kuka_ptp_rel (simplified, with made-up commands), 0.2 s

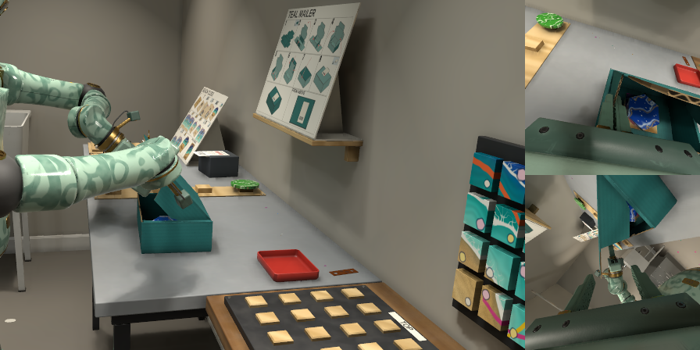R joints 62 70 -61 114 160 -54 64, 442 -162 203, 9 96 -27, -59 -17 -79, 64. L joints 87 35 -96 133 61 -113 135, 485 101 125, 77 -5 -63, -3 -100 4, 2. Torso joints 304. Base. Camera 293 -1300 468, 32 92 -23, 95 -31 7

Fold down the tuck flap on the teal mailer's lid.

R: PTP_REL {A1 -12.66, A2 -8.04, A3 13.37, A4 -2.53, A5 1.45, A6 -1.40, A7 4.29}
L: PTP_REL {A1 0.17, A2 0.03, A3 0.13, A4 0.15, A5 0.28, A6 -0.19, A7 0.07}
L: GRIP(0.0)
SET_torso({t1 -1.2})
